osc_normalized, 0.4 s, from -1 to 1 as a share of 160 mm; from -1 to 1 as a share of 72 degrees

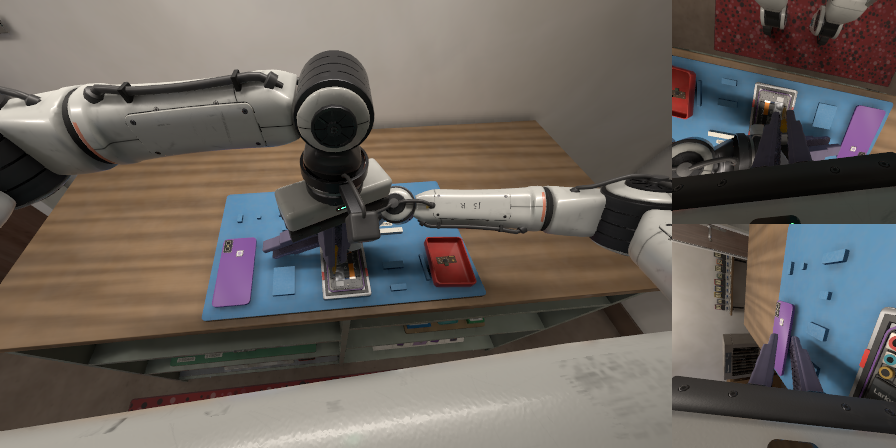R 418 81 55, 5 90 -44, -2 -44 -90, 20. L 342 -34 135, 0 0 -100, -31 95 0, 10. Base. Head -8 54. Camera 142 -10 507, 58 -8 -81, -13 -99 0

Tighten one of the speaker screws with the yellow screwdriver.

[0.000, 0.000, 0.000, 0.000, 0.000, 0.000, 0.69, 0.013, 0.007, 0.000, -0.001, -0.002, 0.711, 1.00, 0.000, 0.000, 0.000, 0.000, 0.000]
